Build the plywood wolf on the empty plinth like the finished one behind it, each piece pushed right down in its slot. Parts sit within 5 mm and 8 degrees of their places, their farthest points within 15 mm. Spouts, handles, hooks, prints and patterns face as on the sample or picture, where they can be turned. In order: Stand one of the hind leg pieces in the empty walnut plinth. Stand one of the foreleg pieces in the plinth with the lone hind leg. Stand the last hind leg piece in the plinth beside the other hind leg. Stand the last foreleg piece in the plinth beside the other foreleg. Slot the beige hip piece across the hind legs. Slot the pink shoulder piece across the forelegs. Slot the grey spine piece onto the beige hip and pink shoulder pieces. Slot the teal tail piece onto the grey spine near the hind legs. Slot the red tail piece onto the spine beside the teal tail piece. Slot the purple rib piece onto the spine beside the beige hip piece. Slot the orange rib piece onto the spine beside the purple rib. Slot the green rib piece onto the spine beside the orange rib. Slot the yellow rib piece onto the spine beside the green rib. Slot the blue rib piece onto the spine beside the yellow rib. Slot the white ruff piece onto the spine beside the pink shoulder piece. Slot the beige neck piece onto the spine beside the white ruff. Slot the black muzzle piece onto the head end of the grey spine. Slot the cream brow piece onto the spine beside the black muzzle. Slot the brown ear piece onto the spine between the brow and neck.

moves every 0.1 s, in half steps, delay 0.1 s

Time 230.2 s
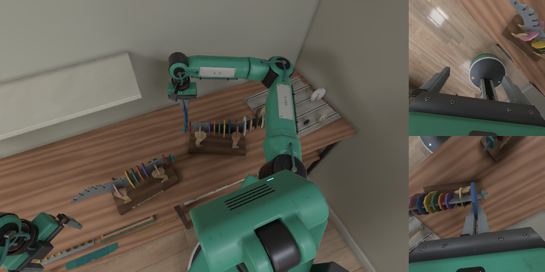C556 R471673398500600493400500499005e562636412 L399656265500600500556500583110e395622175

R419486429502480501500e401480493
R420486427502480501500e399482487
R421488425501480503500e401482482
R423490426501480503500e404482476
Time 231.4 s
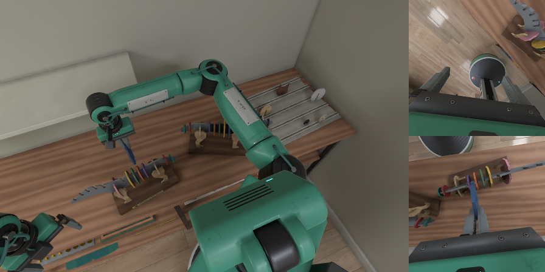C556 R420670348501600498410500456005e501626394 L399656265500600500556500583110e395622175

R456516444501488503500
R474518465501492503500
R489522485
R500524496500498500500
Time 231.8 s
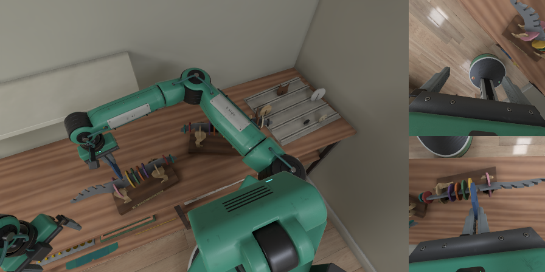C556 R409673336500600500415500448005e489627384 L399656264501600500556500583110e395622175

R504516502
hold
hold
hold
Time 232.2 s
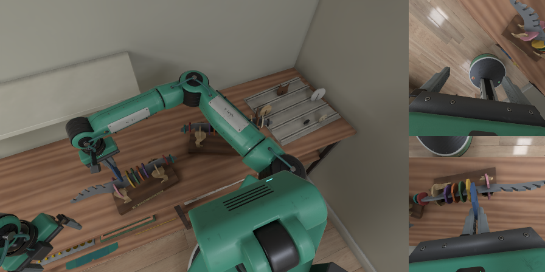C556 R408677335500600500415500447005e488629384 L399656265500600500556500583110e395622175

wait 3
R506498502
R507498503
hold
hold
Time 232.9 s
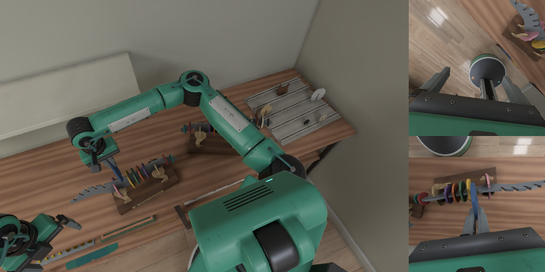C556 R409677336500600500415500447005e488629384 L399656265501600500556500583110e395622175

hold
R500500496499500502500
R499502491
R501504494
R501504498
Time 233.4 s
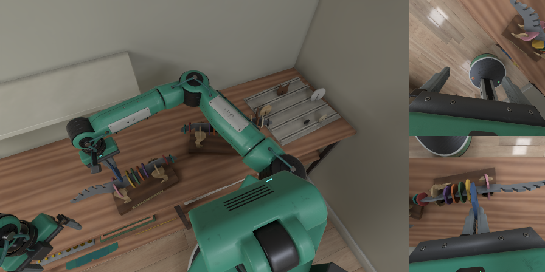C556 R408677335500600499415499447005e488629384 L399656265500600500556500583110e395622175

R502510501
R504516502
R504524500
R504536500
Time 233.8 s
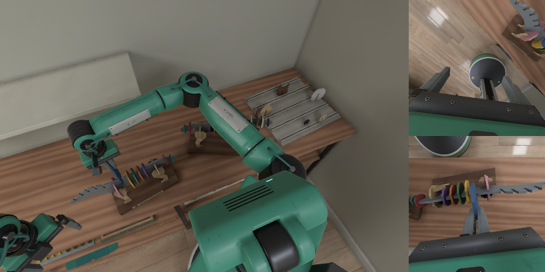C556 R408680334500600499415499447005e487630384 L399656265500600500556500583110e395622175

R504546500
R504550502
R504550502
R504550500
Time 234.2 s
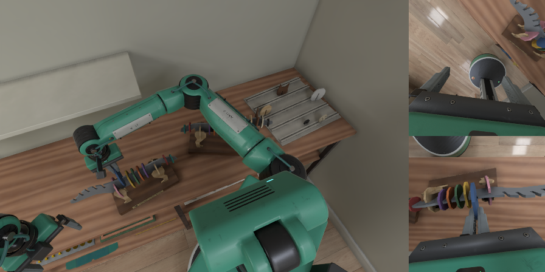C556 R408687334499600499415499447005e487634385 L399656265500600500556500583110e395622175

R504550500
R504550500
R504548500
R504542502
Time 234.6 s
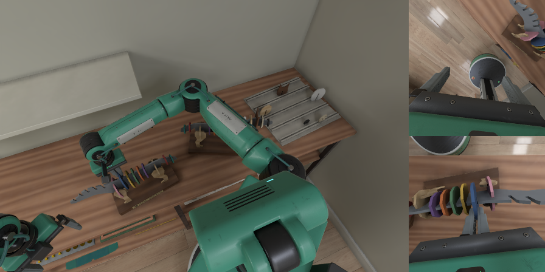C556 R408696334499600499415499447005e487639386 L399656265500600500556500583110e395622175

R504528502500500500500
hold
R504514500
hold
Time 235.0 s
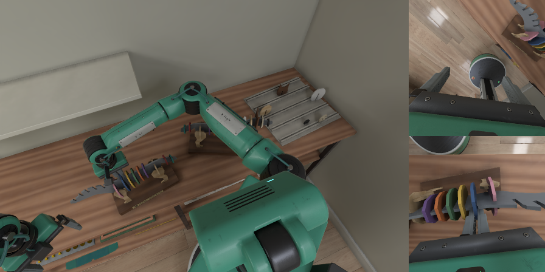C556 R408701334499600499415499447005e487641386 L399656264500600500556500583110e395622175

R504512500
R504508500
R504502500500500500510
R504500500500500500505
R503500499
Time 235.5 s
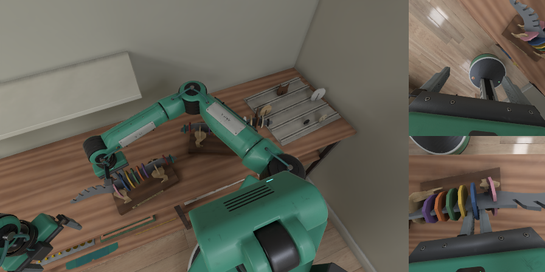C556 R408701334499600499415499447015e487641386 L399656265501600500556500583110e395622175

hold
hold
hold
R504496502 L505498504500502500460
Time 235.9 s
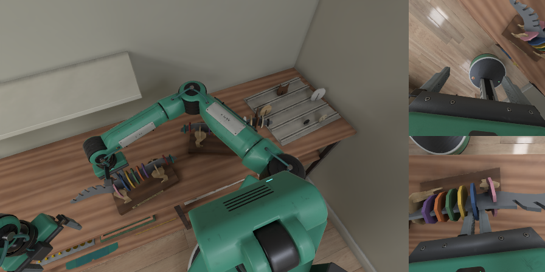C556 R408701334499600499415499447010e487641386 L399656265500600500556500583110e395622175

R504478502e499486497 L508492517504508506460
R502460501e503478499 L514484534508514512460
R502454501e503480499 L520486550513522516460
R506456502e503482499 L524494560516528518460
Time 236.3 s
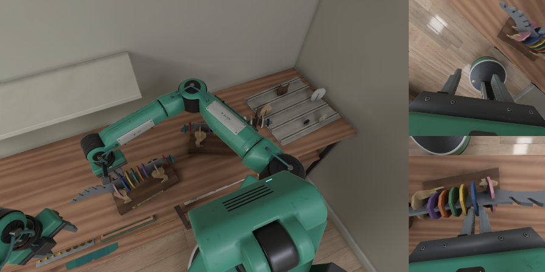C556 R408695334499600499415499447010e487638386 L401654270495600504562500578053e395620177

R519470512500504500500e515488511 L526502567518528519460
R535482526500510500500e529488523 L527508570518526519477
R558486542500516500500e554492542 L530516573521526518500
R579486555502520501512e569494551 L533522575523526516500
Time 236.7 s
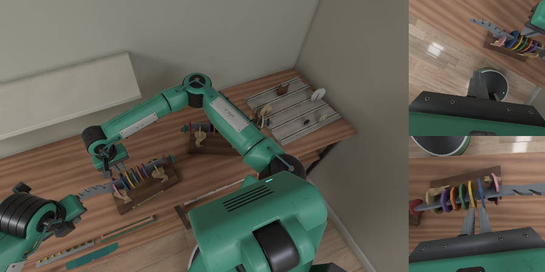C556 R413690338499600499413499452010e491635388 L406656284484597519577500564000e393619185

R588486564502522501500e583494555 L535528576523526516500
R591488567502522501500 L536530578526526515500
R591490567500522500500 L537534577527524514500
R592490565500524500500 L536534574526526511500
